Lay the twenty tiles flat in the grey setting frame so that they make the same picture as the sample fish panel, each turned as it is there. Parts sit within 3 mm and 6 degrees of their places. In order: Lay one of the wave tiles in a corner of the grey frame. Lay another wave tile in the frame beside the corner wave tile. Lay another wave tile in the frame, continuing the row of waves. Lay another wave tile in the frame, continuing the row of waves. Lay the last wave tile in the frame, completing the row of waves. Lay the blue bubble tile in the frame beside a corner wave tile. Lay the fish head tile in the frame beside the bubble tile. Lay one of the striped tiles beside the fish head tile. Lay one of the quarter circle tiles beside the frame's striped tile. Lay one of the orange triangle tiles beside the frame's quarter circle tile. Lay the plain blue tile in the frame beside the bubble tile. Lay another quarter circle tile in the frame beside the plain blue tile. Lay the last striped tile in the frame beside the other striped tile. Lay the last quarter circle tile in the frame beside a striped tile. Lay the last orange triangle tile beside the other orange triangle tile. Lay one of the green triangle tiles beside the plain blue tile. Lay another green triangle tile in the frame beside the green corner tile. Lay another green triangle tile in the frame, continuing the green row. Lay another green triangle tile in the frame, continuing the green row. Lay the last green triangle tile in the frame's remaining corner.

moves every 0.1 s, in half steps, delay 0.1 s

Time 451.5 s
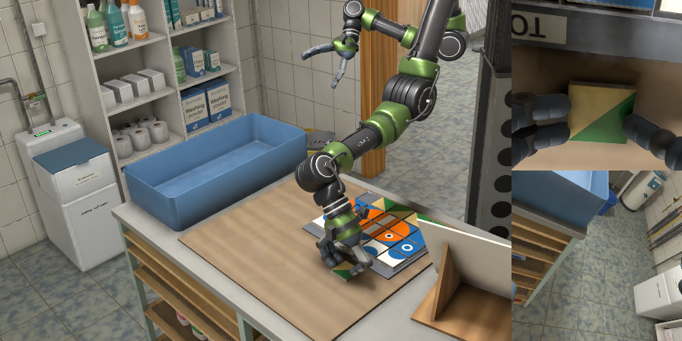C529 R542651703420550467441442556126t500425646i512574647m488574647e650636693 L530696491501600498562498422036t500527630i512474631m488474631e582626563

L504492500t500496497i500503498m500504498
L504482500t500495497i500505498m500505498
L504472502500498500500m500505498
L506464513500488500500t500494497i500506498m500506498
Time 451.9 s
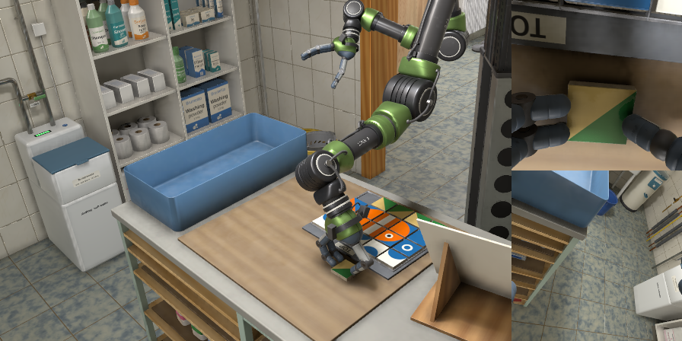C529 R542651702420551467441443556126t500425646i512574647m488574647e650636693 L530694491501600499562498422036t500527629i512474631m488474631e582626563

L511458526498472504500t500493497
L519458543488448515500t500492497
L525464559478426530500
L531472574474410545500
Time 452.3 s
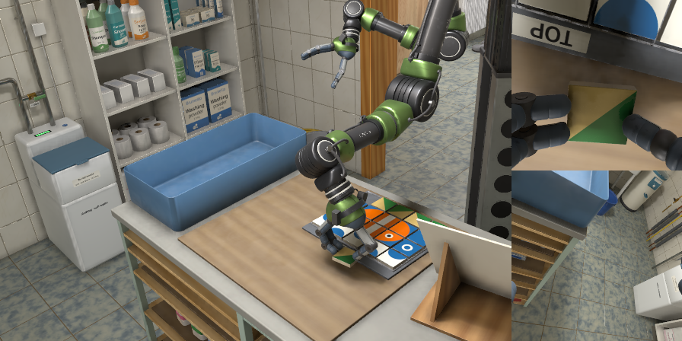C529 R542651703420550467441442556126t500425646i512574647m488574647e650636693 L532688495497600494577499436036t500527629i512474631m488474631e585628565

L534480583475400555500
L538486587484396563500
L539490589496394564500
L539492591510394566500
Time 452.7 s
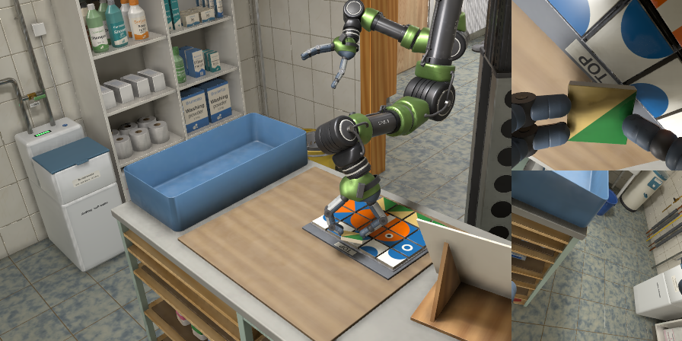C529 R542651703420550467441443556126t500425646i512574647m488574647e650636693 L537684509474592472596524488036t500527629i512474631m488474631e599635579

L539494593524396563500
L539496593537396559500
L539498595550398554500
L539500595557398547500
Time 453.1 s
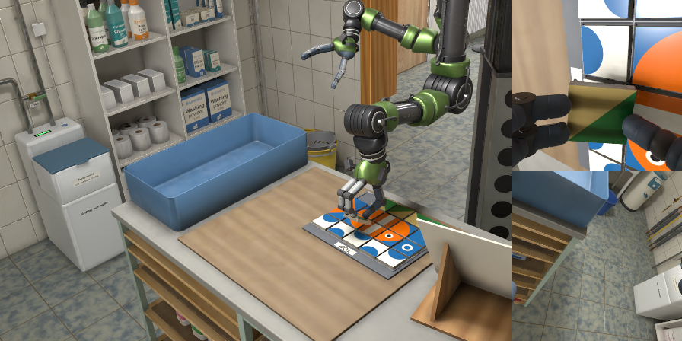C529 R542651703420550467441443556126t500425646i512574647m488574647e650636693 L543683525462585463569553549036t500527629i512474631m488474631e615637592

L539502595564398538500
L537504593567396526500
L533506593571396515500
L531510590569396496500
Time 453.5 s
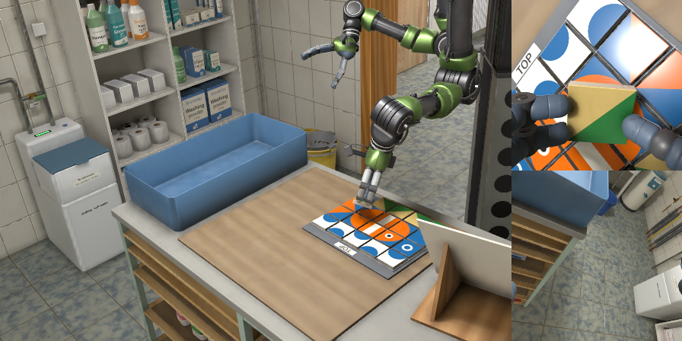C529 R542651703420550467441443556126t500425646i512574647m488574647e650636693 L550684542465589472513535593036t500527629i512474631m488474631e625636603

L530514586567400482500
L525518576556410469500
L520524563547424463500
L515528546530446469500
